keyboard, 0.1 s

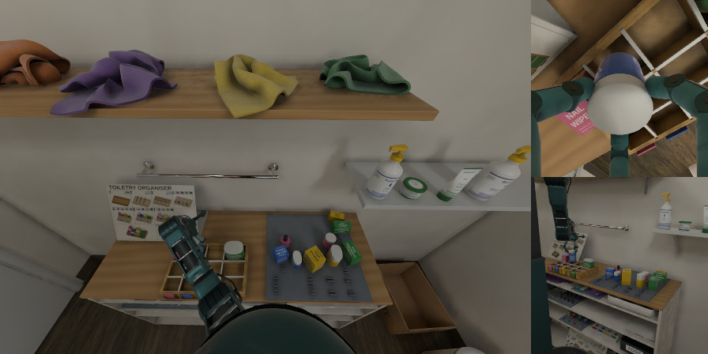R -313 741 362, 0 100 0, 34 0 -94, 53, tips 0 -34 152, 30 18 152, -30 17 152. Base. Head 8 44. Camera 884, 0 69 72, 100 0 0

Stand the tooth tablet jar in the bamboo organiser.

> f5 x15 thumb 0 -2 1 index 3 2 1 middle -2 1 0
